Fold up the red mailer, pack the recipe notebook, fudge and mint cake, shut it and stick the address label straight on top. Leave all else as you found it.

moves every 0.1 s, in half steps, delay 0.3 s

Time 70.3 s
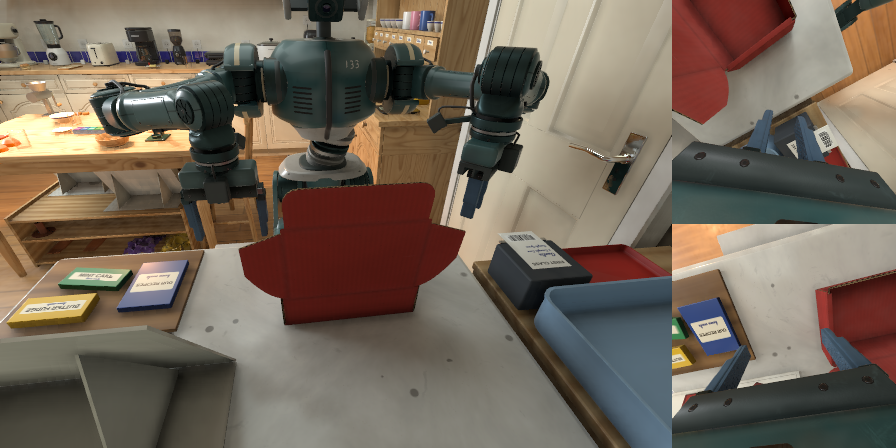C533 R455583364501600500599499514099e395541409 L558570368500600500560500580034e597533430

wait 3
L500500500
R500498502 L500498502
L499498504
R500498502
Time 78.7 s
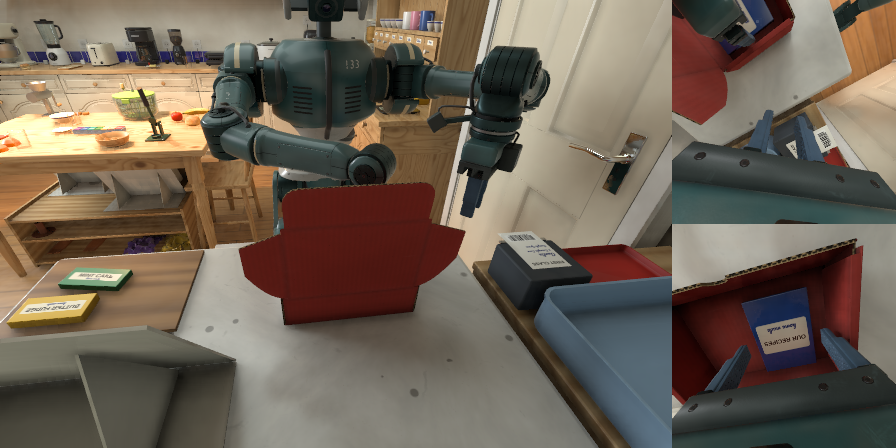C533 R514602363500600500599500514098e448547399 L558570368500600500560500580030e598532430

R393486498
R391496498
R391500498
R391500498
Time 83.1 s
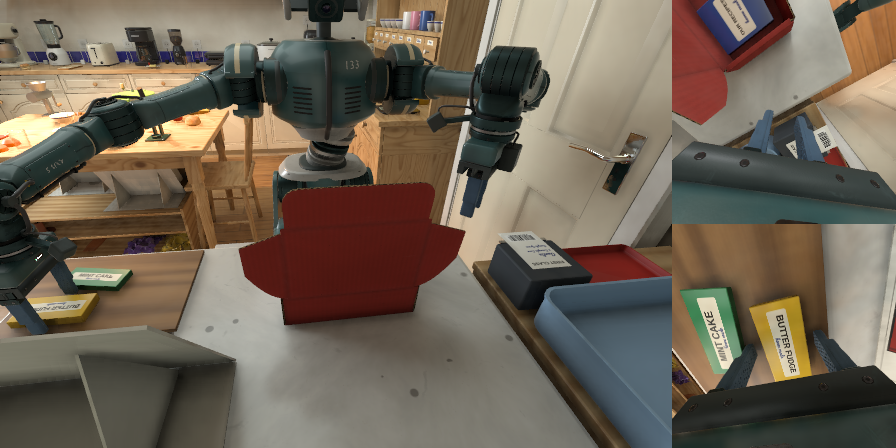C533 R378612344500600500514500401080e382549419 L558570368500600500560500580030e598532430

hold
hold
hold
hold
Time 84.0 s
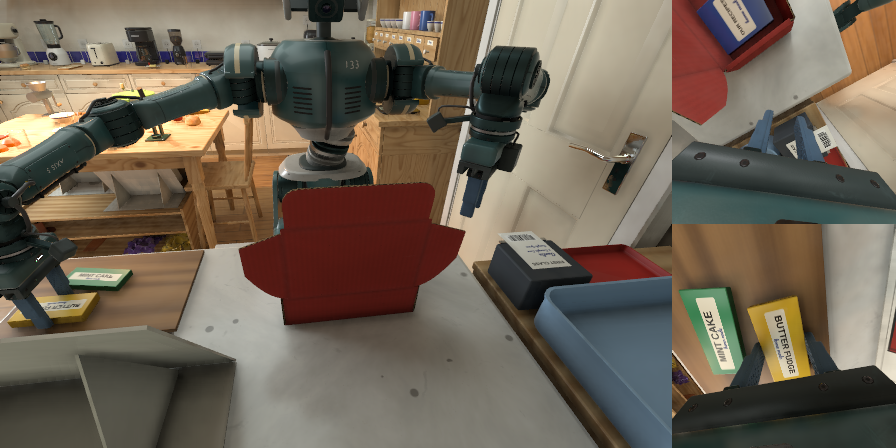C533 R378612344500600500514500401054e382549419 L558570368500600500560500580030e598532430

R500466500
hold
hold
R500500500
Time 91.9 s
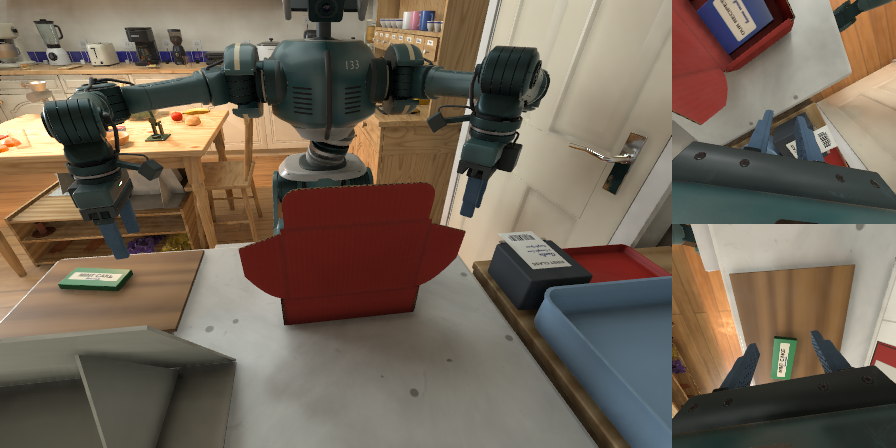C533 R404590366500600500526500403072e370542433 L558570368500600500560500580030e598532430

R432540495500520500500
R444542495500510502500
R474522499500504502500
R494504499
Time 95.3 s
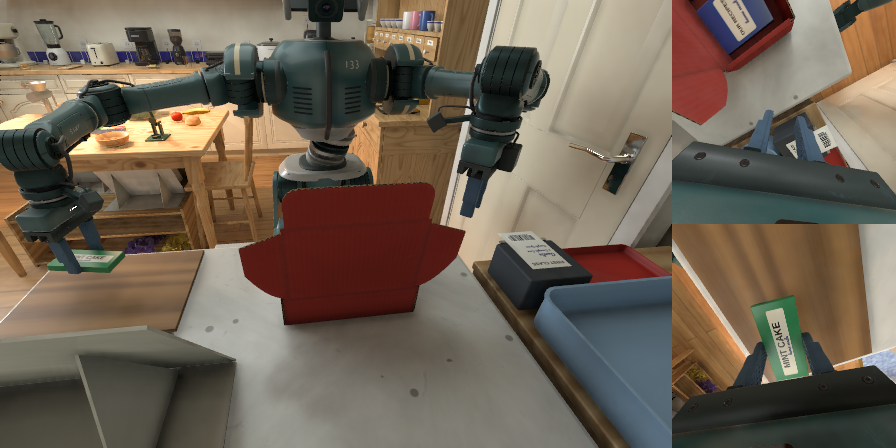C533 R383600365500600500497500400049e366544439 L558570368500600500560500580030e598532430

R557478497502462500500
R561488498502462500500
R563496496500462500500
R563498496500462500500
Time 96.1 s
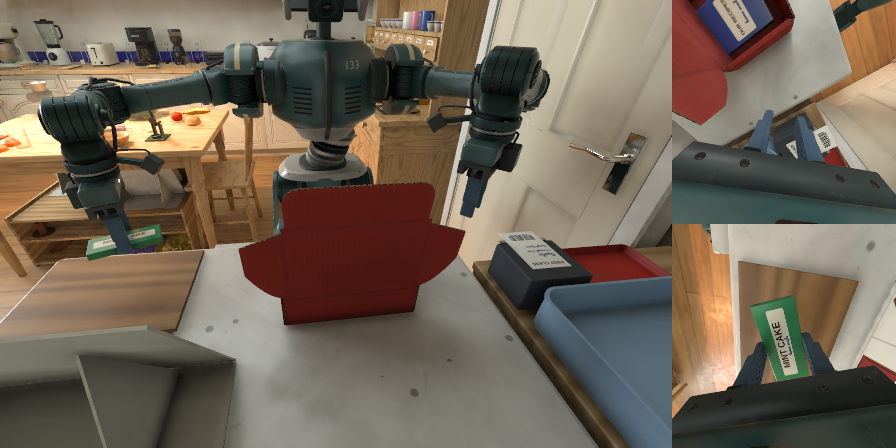C533 R407588364500600500552500415049e371542431 L558570368500600500560500580030e598532430

R565498496500462500500
R565498496498462500500
R563500496498462500500
R563500496500462500500
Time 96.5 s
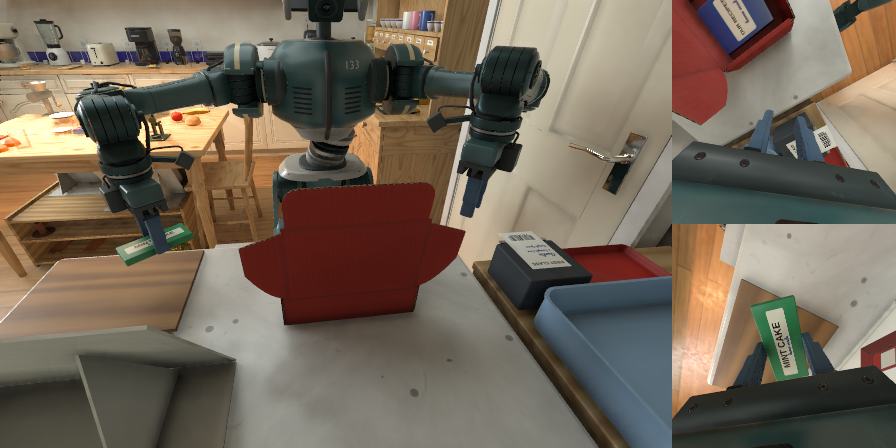C533 R423588363500600500577500437049e378543423 L558570368500600500560500580030e598532430

R565500496502462500500e537492466
R565500496500462500500e539494467
R565498494498462498500
R563498494500462498500
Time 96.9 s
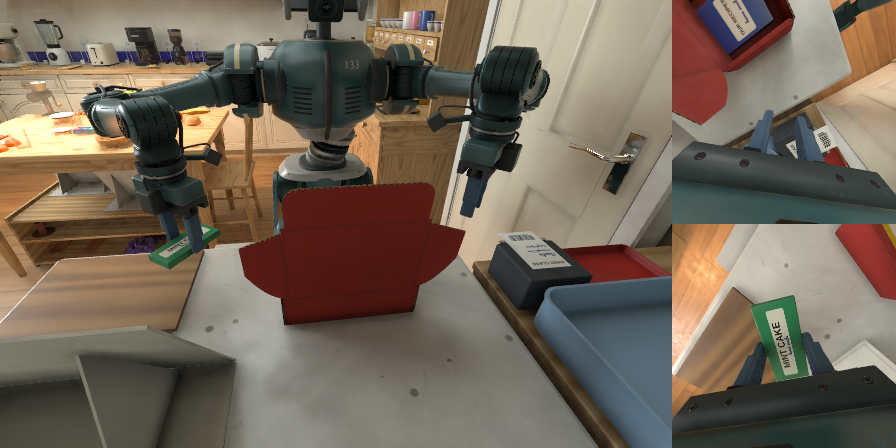C533 R435588363500600500591500458049e383544418 L558570368500600500560500580030e598532430

R565498496500462500500
R569500497500462500500
R581498496500464500500
R593498496500468500500
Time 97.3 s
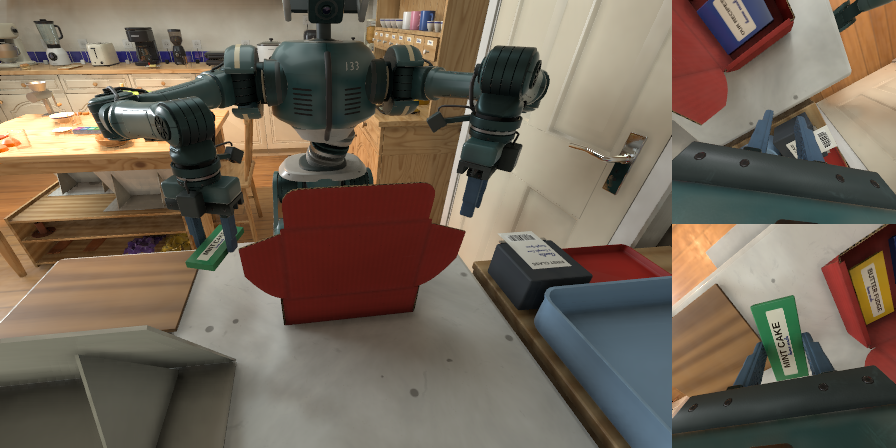C533 R451588362500600500599500489049e394543409 L558570368500600500560500580030e597533430

R605500499498478500500
R611500502498490500500
R612500504
R612500504
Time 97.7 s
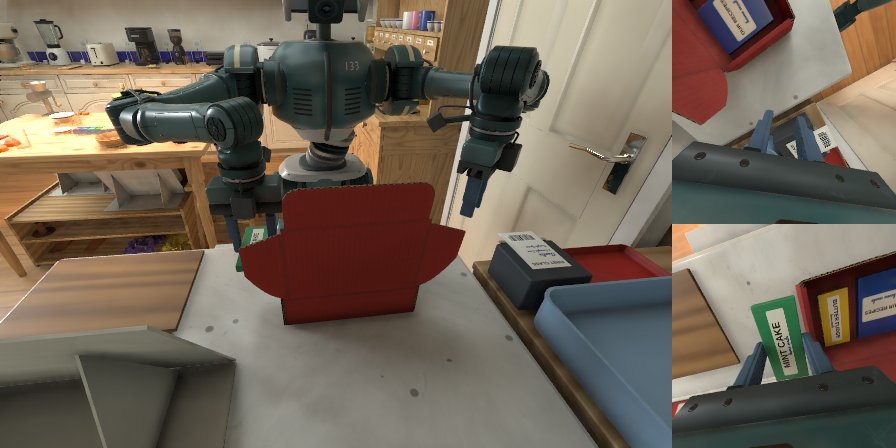C533 R468588361500600500599500511049e404543404 L558570368500600500560500580030e597533430

R613500502
R611502502
R602520503
R589546501
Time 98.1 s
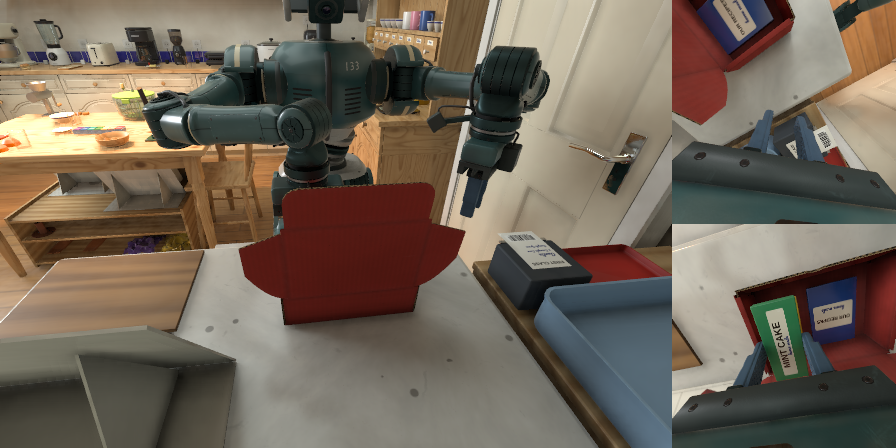C533 R493588362500600500599500514049e424543398 L558570368500600500560500580030e597533430

R554574501
R520588499
R502578496500500498500
R498556498
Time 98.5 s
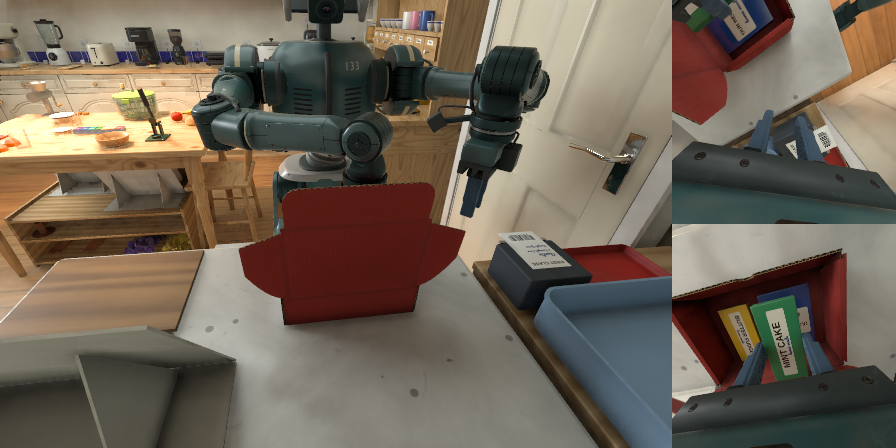C533 R513595362500600500599500514049e446543398 L558570368500600500560500580030e597533430

R498528500
R500510500
hold
hold
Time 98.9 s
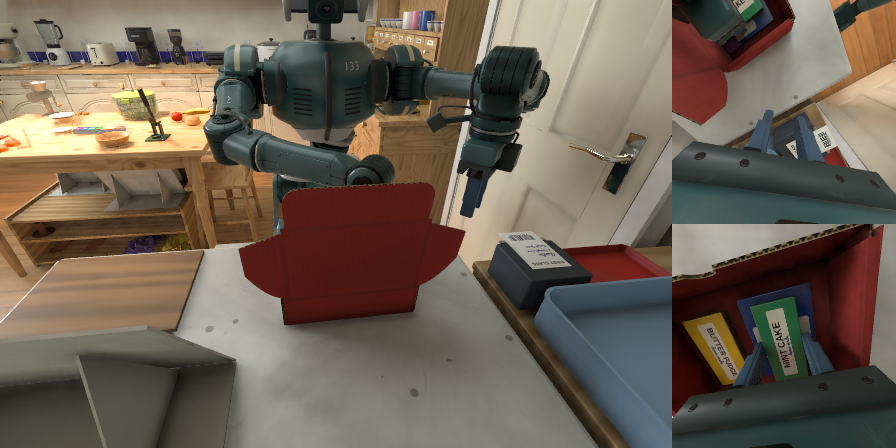C533 R514610362500600500599500514049e449551400 L558570368500600500560500580030e597533430

R498504500500500500514 L501500494500494500500
R498496500500500500509 L502500488502488500500
R500462502 L500500486502486500500
R499422504 L500498488502484502500
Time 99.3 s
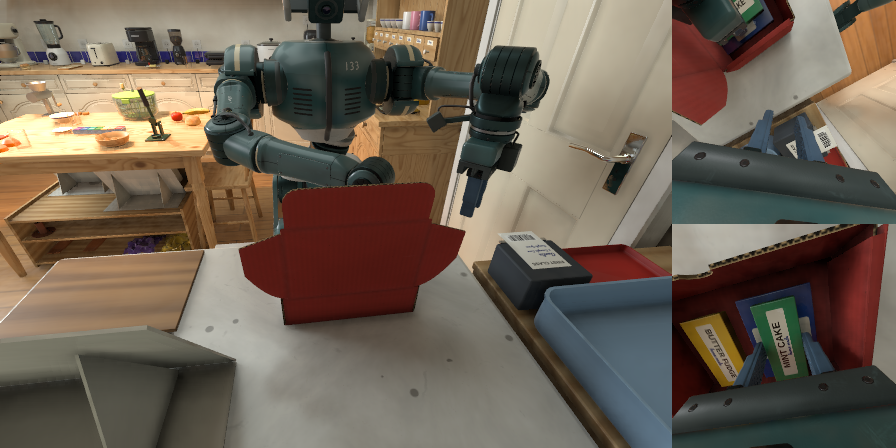C533 R514610362500600500599500514049e449551400 L558570368500600500559500580030e597533430

R490402503500502500500 L500498488502484502500
R475402503500508500496 L500500486502486500500
R448422499500520500500 L500500486502486500500
R422444498502530500496 L500498488502486500500
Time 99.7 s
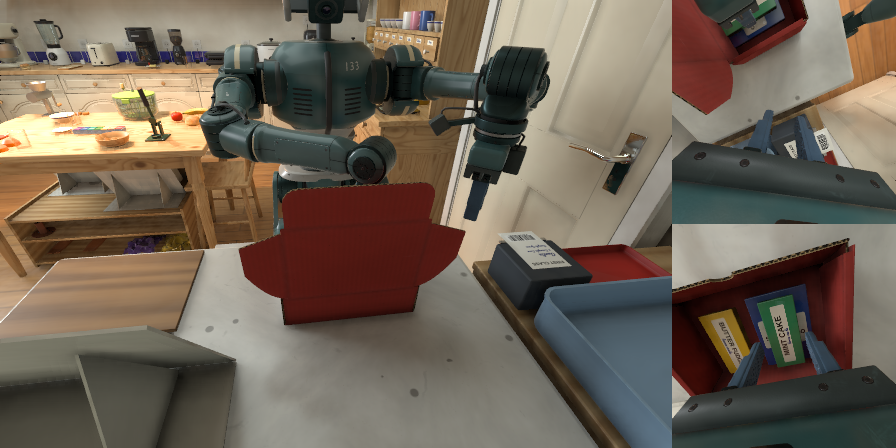C533 R514599362500600500599500514058e448547399 L558570365499600502550499587030e595532428

R408466494502536500500 L500498488502486500500
R404478494500538500496 L500500486502484500500
R402484495500538502500 L500500486500484502500
R402484495502536500497 L500500488500486502500
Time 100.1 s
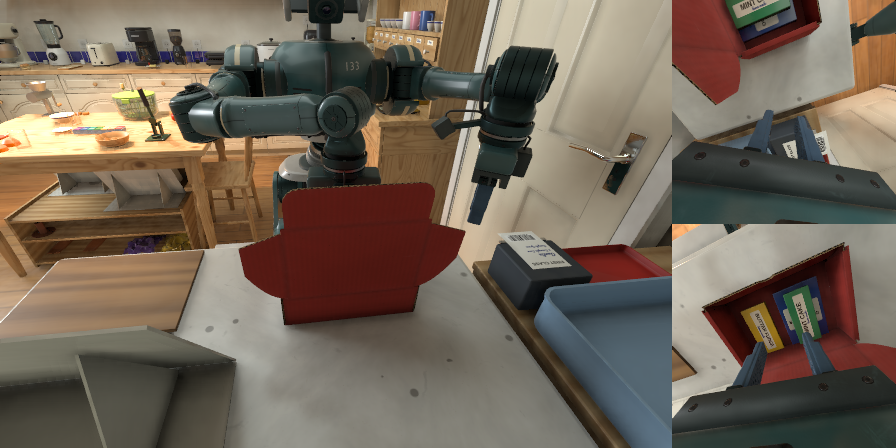C533 R501583362500600500600500497050e437540398 L558570362498600503541498591030e593532426

R406484494502536500500 L502500488502486500500
R408484492502538500497 L500500486502486500500
R423484486502538500500 L500498486502486500500
R440486480502536500500 L502498488502484500500
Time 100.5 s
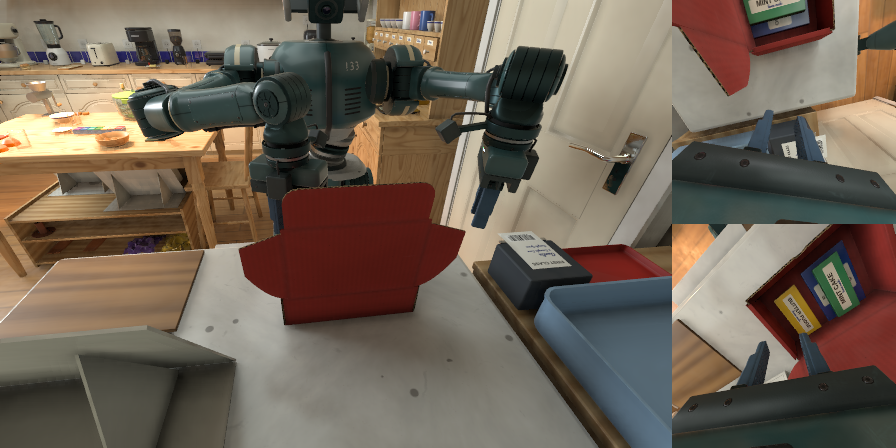C533 R478579361500600500594500466043e414539400 L558570359496600504528497596030e590532424

R457488474504536501500 L502500488502484502500
R468490470504538501496 L500500486502486502500
R478490467504538501500 L500498486502486500500
R484490466504536499500 L500498486502486500500
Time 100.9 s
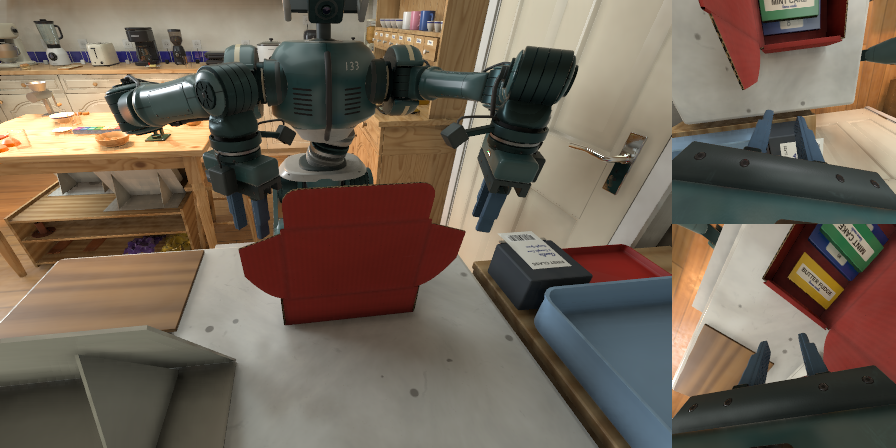C533 R464576357501600501581500441040e406537403 L558570356495600505517495598030e586531422

R487490462506536499500 L502500486502486500500
R489492460506536499497 L500500488502484500500
R493492461504536499507 L500500488500484500500
R493490461504536499500 L500498486500486502500
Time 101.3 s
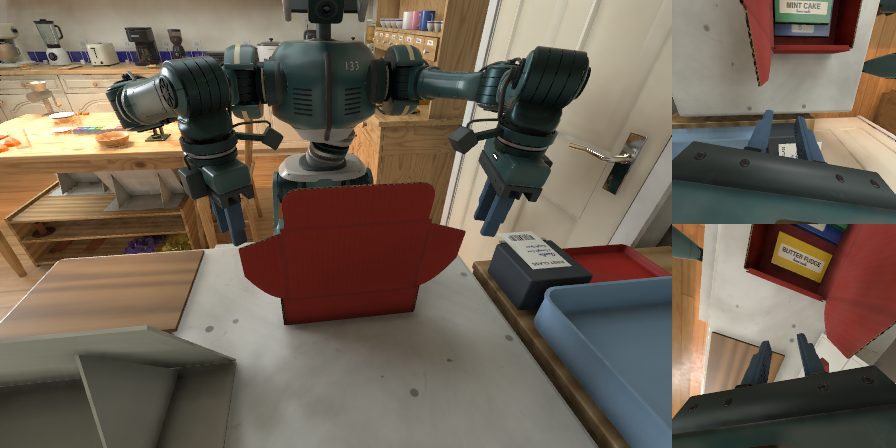C533 R460574350502600504564502423036e408536402 L558569354493600507508494599030e583531421

R491490461504538501500 L500498486502486502500
R491492461504538501497 L500500486502486500500
R493492461504536499507 L500500488502486500500
R493492463504534499500 L502500488502486500500
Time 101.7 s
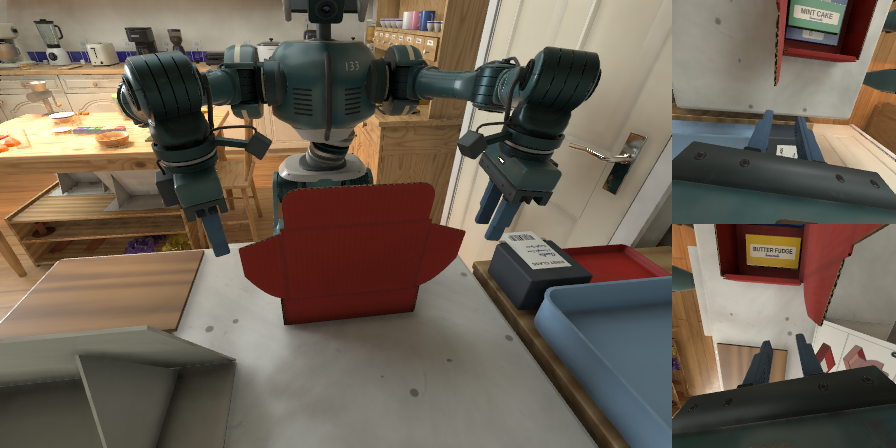C533 R458572340505600508536506407033e418533400 L558569350491599507495493600030e579530419

R495496477502522500500 L501500492
L500500498500496500500
hold
L500500500
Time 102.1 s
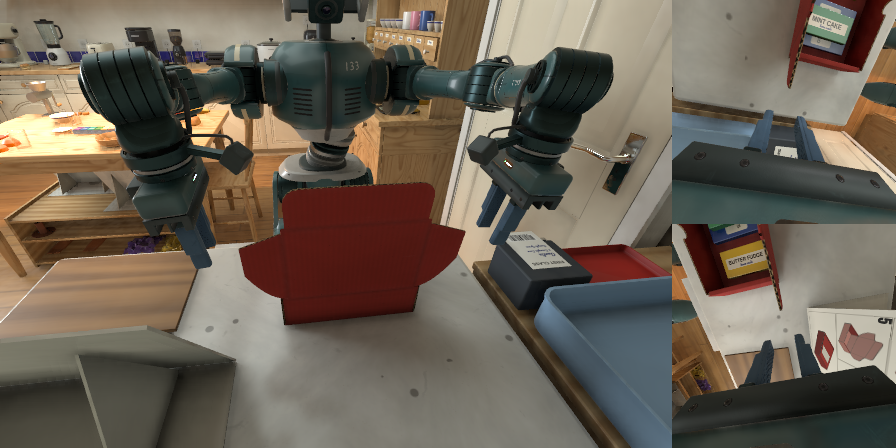C533 R456570334507599510515509401030e427530398 L558569348490599508487491599030e575529417

hold
hold
hold
R532502504 L470502496
R561506508 L440506492
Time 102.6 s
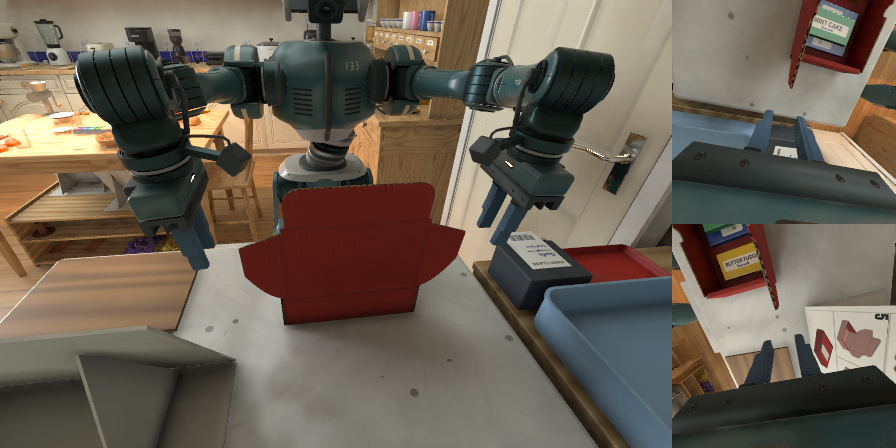C533 R456570333507599509514508401030e428530398 L558569348490599507486491599030e575529417

R573508509 L429508491
R565506510 L437506490
R541502507 L458504495
R514500502
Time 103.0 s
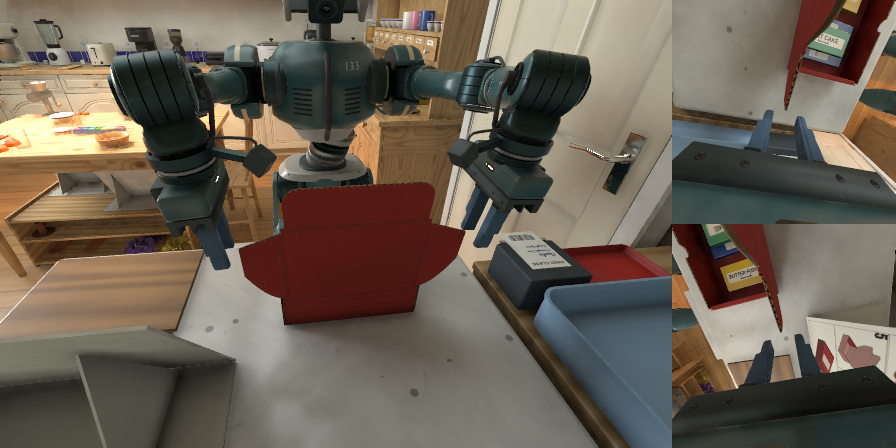C533 R465571334507599509514508401030e432530398 L550570347490599507486491599030e571530416

hold
R502500500500500500470 L502500500500500500470
L500500500
R500500500
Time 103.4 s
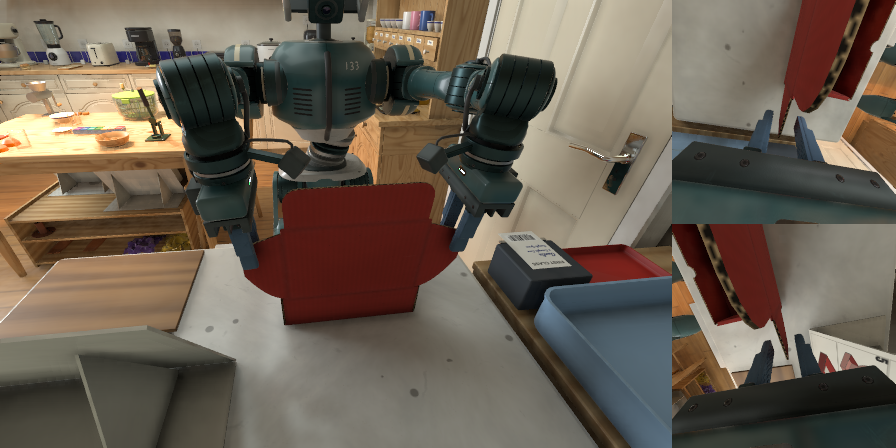C533 R472572336507599509514508401030e437530398 L543571346490599507486491599030e565530414

hold
hold
hold
R500500500500502500500 L500498500500498500500
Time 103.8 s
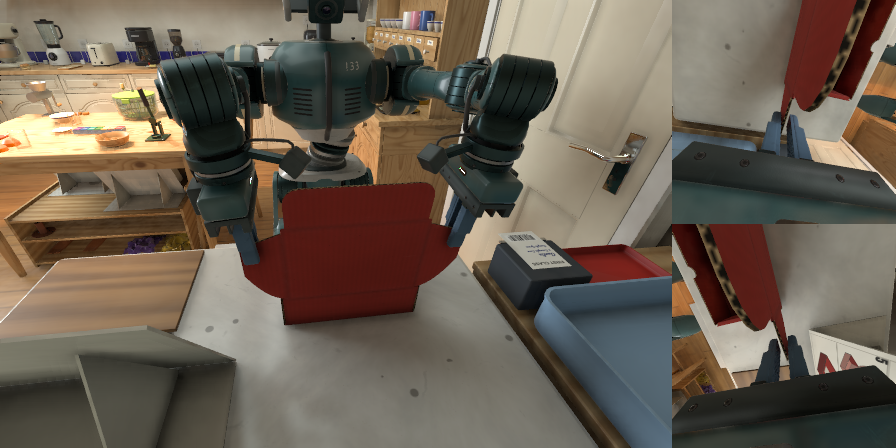C533 R472572336507599509514508401008e437530398 L543571346490599507486491599005e565530414

R499500504498516500500 L499498506500484500500
R499498510498530502500 L496498512500470498500
R500498512500536502500 L496498514500464498500
R500498512500538502500 L494498513502462498500
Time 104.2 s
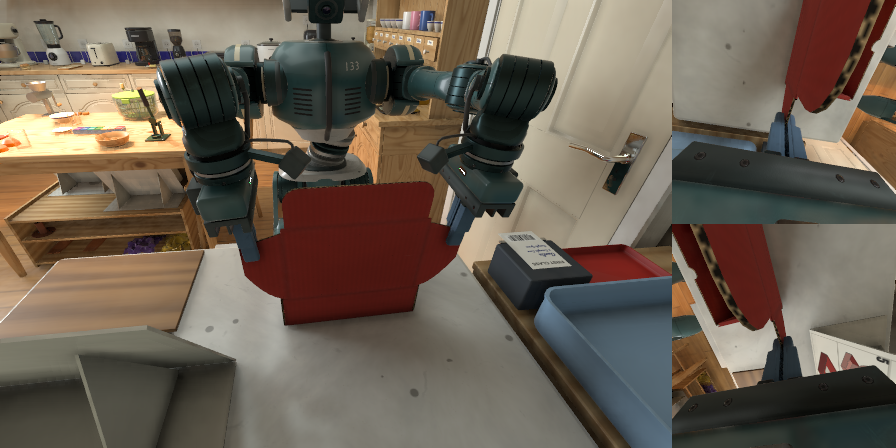C533 R472572336507599510512509401002e437530398 L543571346491599507484492598002e565530414

R502498514500538502500 L494498513502462498500
R502498514500538502500 L492498513500462498500
R504498513500540502500 L492498513501462496500
R504498513500540502500 L493498511502462496500
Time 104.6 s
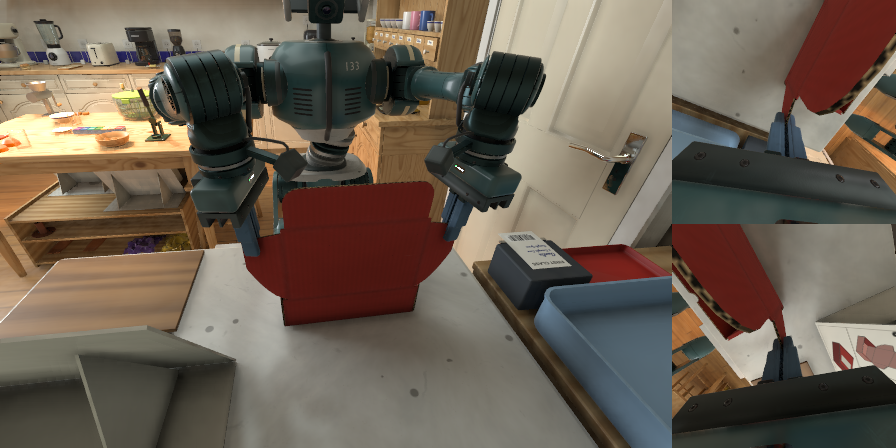C533 R472572339507600507482508402002e429532398 L542570349491600504455492589002e573531416

R506498513500538502500 L491498511502462498500
R507498511500538502500e492510499 L491498511501462496500
R509498511500538502500 L489498511501462496500
R509500511500538502500 L489500509502462498500
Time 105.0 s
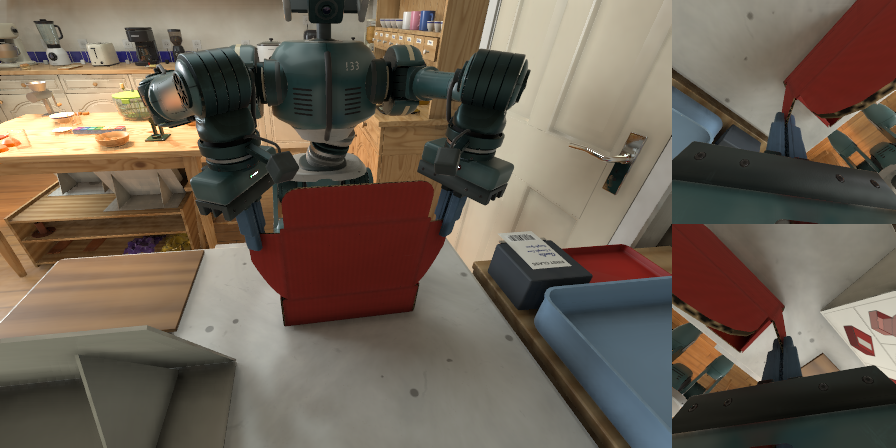C533 R473571342506600504454507411002e425533398 L540570352493600502432493573002e576531417

R509500511499538504500 L489500509502462498500
R511498509500538502500 L487498506501462496500
R511500509500538502500 L487498506501462496500
R511500509500538502500 L487498504501462496500
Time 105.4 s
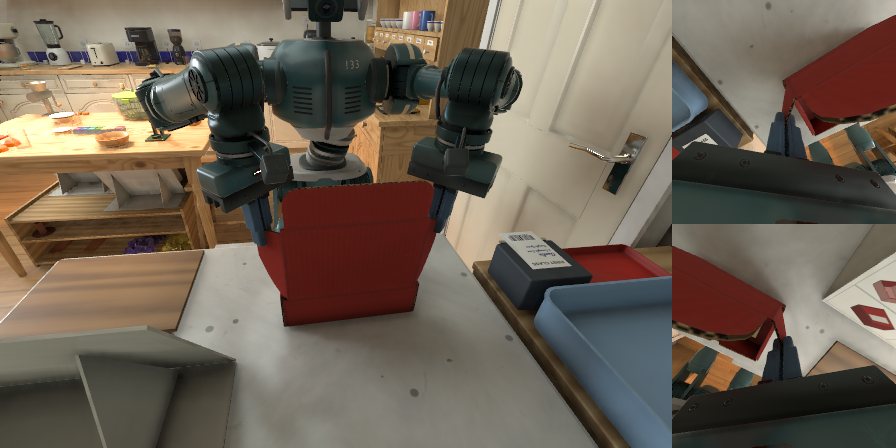C533 R474571344505600502434505425002e424534398 L538570353494600501416494553002e577531418

R511500507500538502500 L487498504501462496500
R511500505500538502500 L486498502501462496500
R513500506502538502500 L486500502501462496500
R513500506502538502514 L486500500500464498514
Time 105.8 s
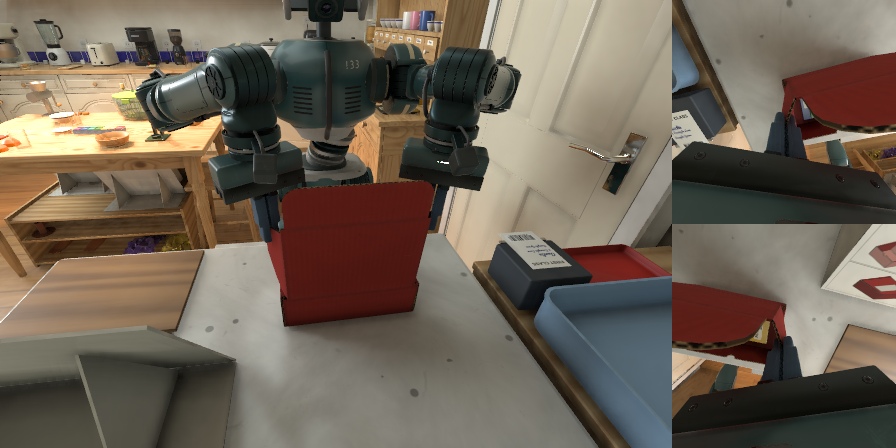C533 R477571346503600501415503447002e424535398 L536570355496600499404497527002e577530418

R518498504503530494510 L482498500501470506510
R524496505504522486519 L476496499500476514517
R530496504505518480500 L468496496498482518500
R534496502505516478514 L467496494497484520513
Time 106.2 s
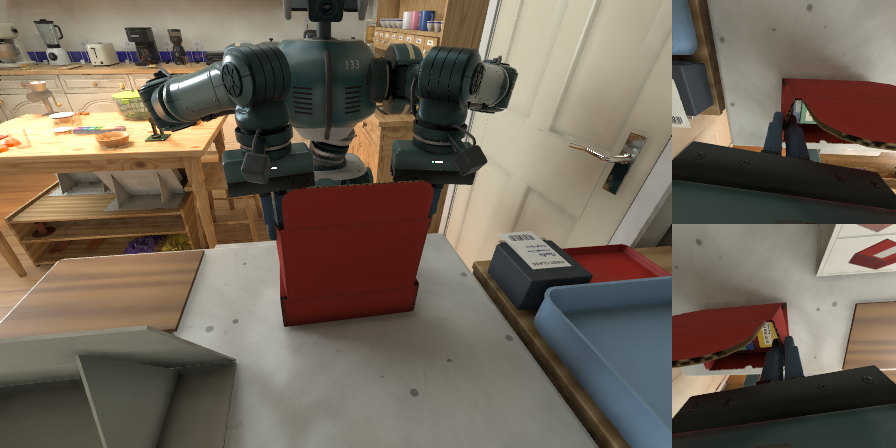C533 R480571347503600500403503474012e426535398 L532570355497600500400496497012e574530417

R534496500505512478500 L467496490497488522500
R529496498503508480500 L473498489497492522500
R506498499 L494498497498498512500
R482500502500500502500 L517500508500500498500
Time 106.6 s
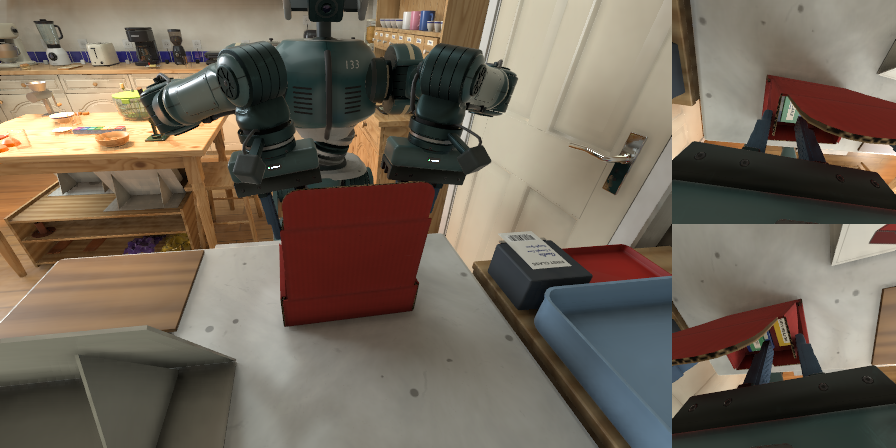C533 R486570348516599502402516486032e426536398 L526569354485599497402484486033e575531417

R468502500498498516500 L531502508502502484500
R465498493497498524505 L538498503503502476505
R469470494497498526500 L534470504504502472500
R474444501497498526500 L527444508503502474500
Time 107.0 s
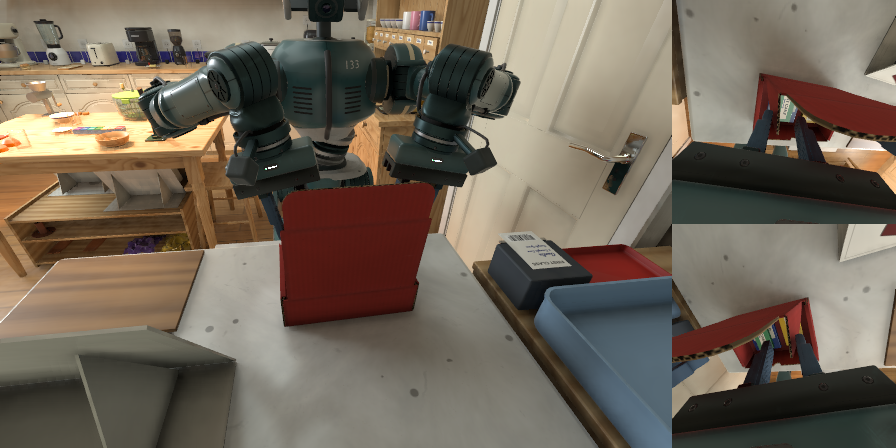C533 R485570348519598502403519488032e424537398 L527569354480598497403480484032e577533418

R485454504498498516497 L513454506502502484497
L506484503
R498502498
hold
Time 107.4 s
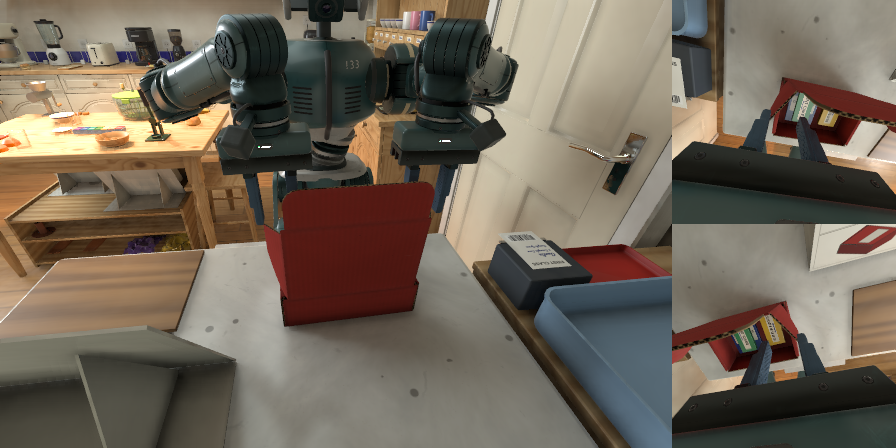C533 R479562347501600500401501486037e427531398 L533561355498600499401498486037e574526417

hold
hold
hold
R500480498494500499495e496476501 L506498497504486502504
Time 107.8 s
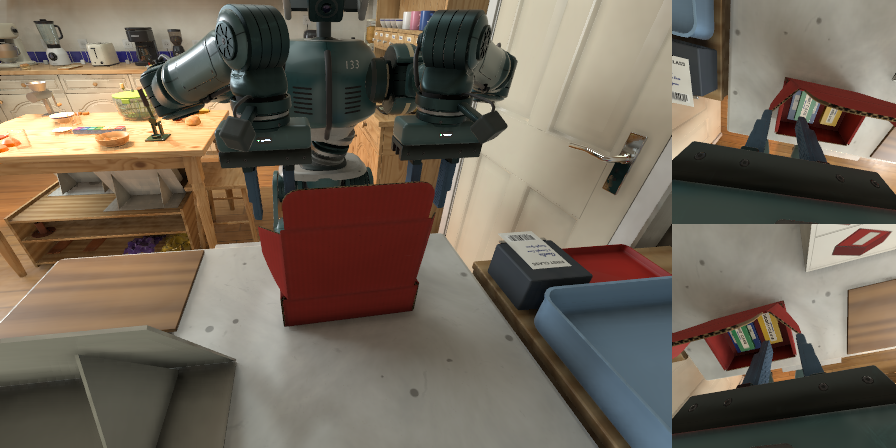C533 R479562347500600500401500486034e428529398 L533561355500600499401499486034e573525417

R501460496490500499489e489460507 L515496496505470505508
R499446494488500498500e493460507 L517494496507464507500
R499442494486500498493 L517496494507464507505
R503442490486500498500 L517498494507466507500
R510444487484500498493 L515496494507464507504
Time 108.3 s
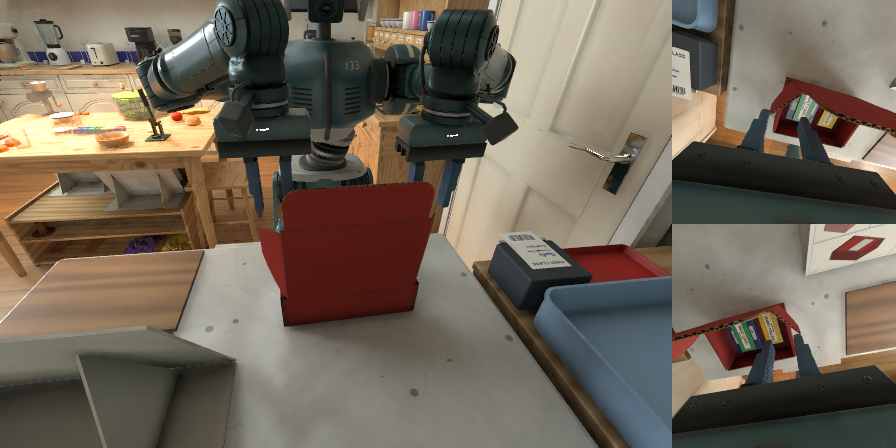C533 R479558346501600496401500486024e426525399 L535560355498600501403498475042e573525417

R524456483486500498500 L517496494507464507500
R539470477488500498500 L517496494505464507504
R550486472490500499500 L517496494505464507500
R552494472490500499491 L517496494507466507505
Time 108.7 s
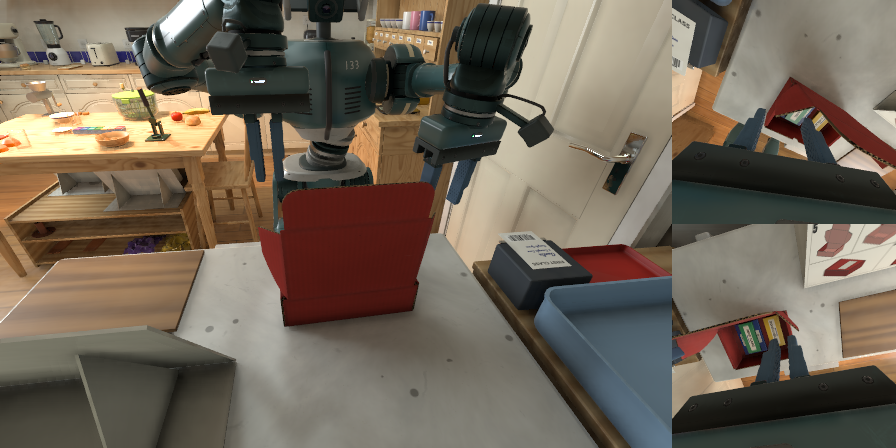C533 R479546344502599486401500486009e427518400 L539559354491599506414495450051e572525417

R548498474492500499500 L517496494507466507500
R541500477492500499500 L515496494505466505500
R526500487 L511496495504478502500
L502498498502494502500
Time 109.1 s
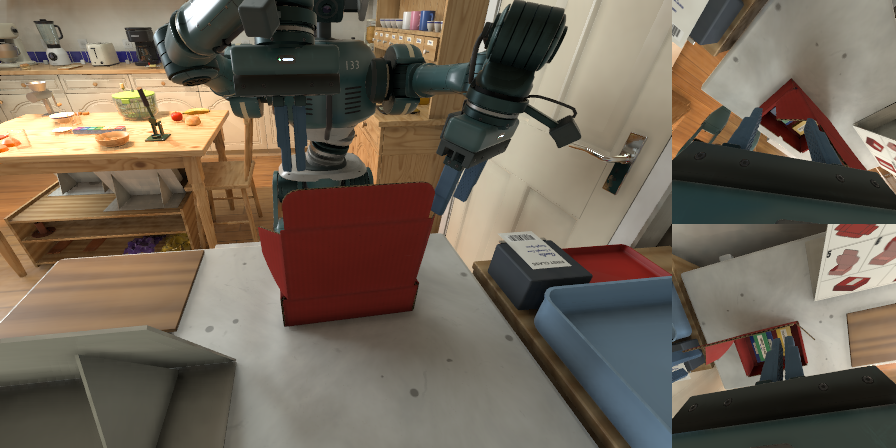C533 R490541338503597477401500486000e441514401 L543558352483598507433494426060e574525417

hold
hold
R502514498500498500500
R502526496500496500500
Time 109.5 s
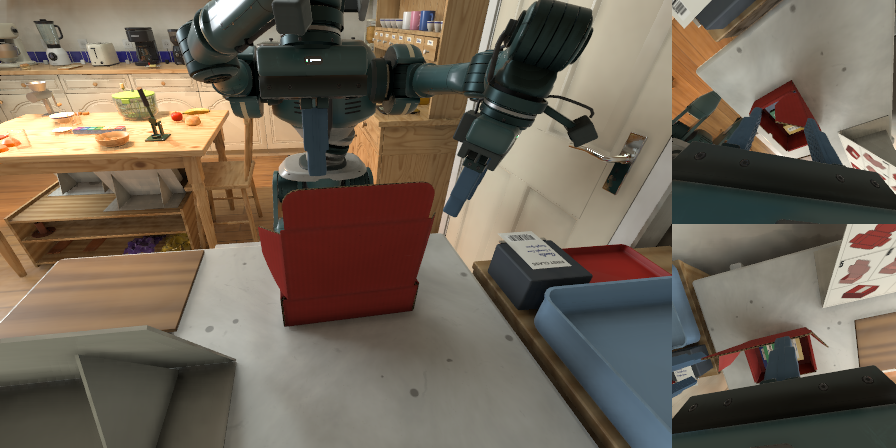C533 R495541336503597475401500486000e445514402 L544558351479598507443494418060e574525417

R501528496500496500500
R499518504
R496508528
R491508553
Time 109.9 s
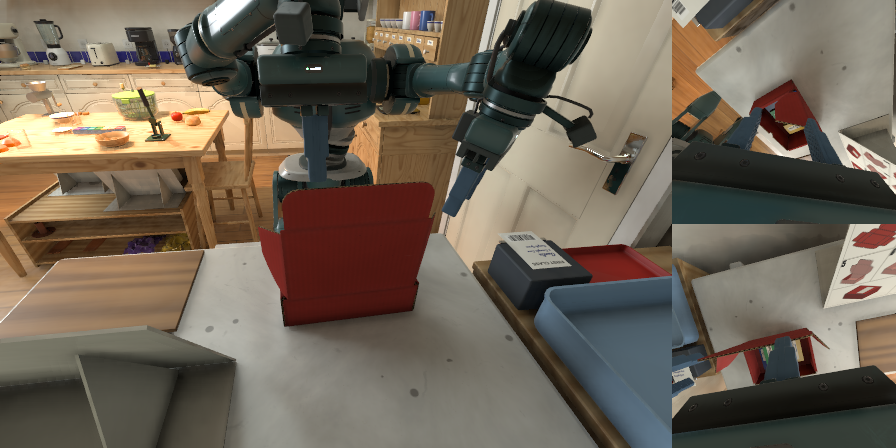C533 R495545335504597475401500484000e443516401 L544558351479598507442494419060e574525417

R489512567
R489518569
R490524563
R493532556
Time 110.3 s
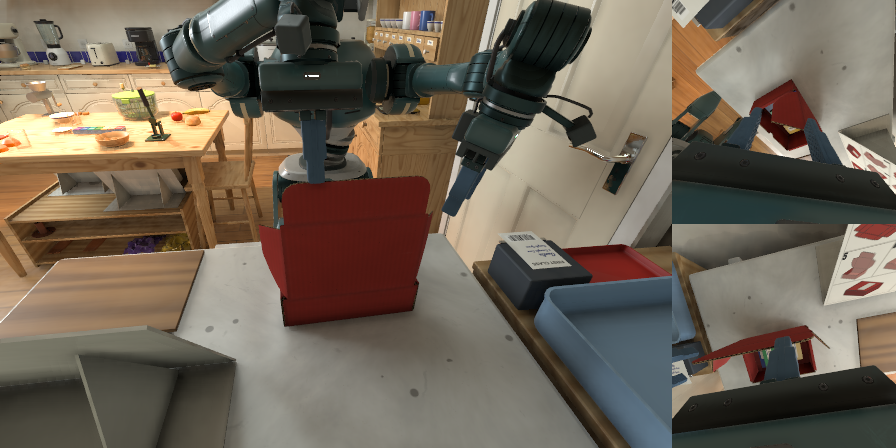C533 R494545341504596474401500484000e436517400 L544558352479598507442494419060e574525417

R494546548
R495560540
R497574526
R500578512
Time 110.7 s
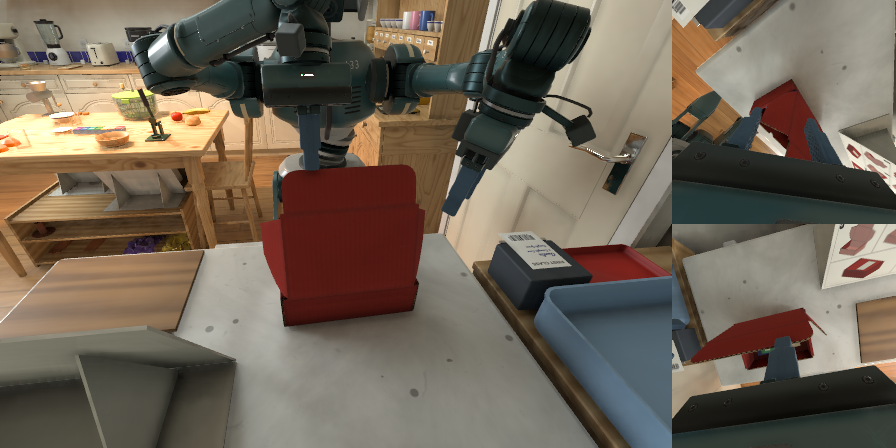C533 R492547355504596473401500484000e425520400 L544558352479598507442494419060e574525417

R502568502
R502560496
R504554484
R505544478
